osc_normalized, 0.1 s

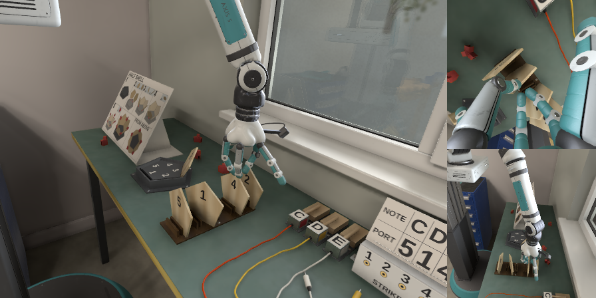R 505 -355 141, 0 1 -100, -100 1 0, 14, tips 0 -14 146, 113 -36 129, 9 12 147, -9 12 147, -111 -36 131. Base. Camera 50 -834 486, 58 71 -40, 79 -60 7

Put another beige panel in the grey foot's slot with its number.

[0.000, 0.000, 0.000, 0.000, 0.000, 0.000, 0.82, 0.000, 0.000, 0.000, 0.000, 0.000, 0.000, 0.000, 0.000, 0.000, 0.000, 0.000, 0.000, 0.000, 0.000, 0.000, 0.000, 0.000, 0.000]
